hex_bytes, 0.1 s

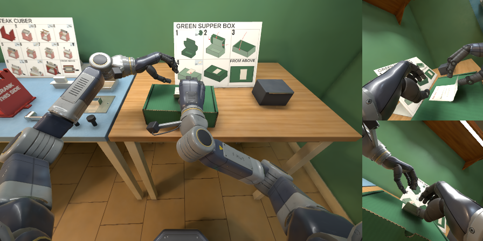R 11 283 426, -4 53 85, 2 -85 53, 18, tips 15 31 124, 21 63 125, 4 63 125, -12 64 122, -28 66 109. L -36 264 509, 74 67 9, -60 71 -38, 30, tips 15 -24 124, 21 -69 125, 4 -69 125, -13 -70 122, -27 -72 109. Base. Head 0 45. Camera 1270, 0 71 70, 100 0 0

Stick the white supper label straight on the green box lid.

800800800800800800D00800800800800800800800800800800800800800800800800800800800800800B03800800800800800800800800800800800800800800800800800800800800
